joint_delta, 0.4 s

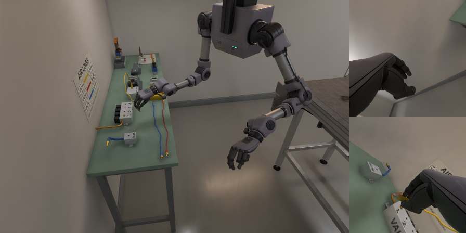R joints 1 -3 90 -19 -19 -2, 579 -276 125, 56 -25 -79, 83 18 53, 9, tips 15 31 125, 21 54 126, 5 55 125, -12 43 55, -28 40 51. L joints -15 39 104 2 -24 16, 502 479 189, 49 29 -82, -87 22 -44, 30, tips 15 -25 125, 22 -69 125, 5 -70 125, -11 -40 66, -27 -38 59. Torso joints 620. Base. Camera 1035 809 904, -45 -66 -60, -81 59 -4

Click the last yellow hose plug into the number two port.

R472531495460600411491t502516495i499491497m500493496r500500500l500499501 L500500500499500500501t500500500i500500500m500500500r500500500l500500500 B500500500
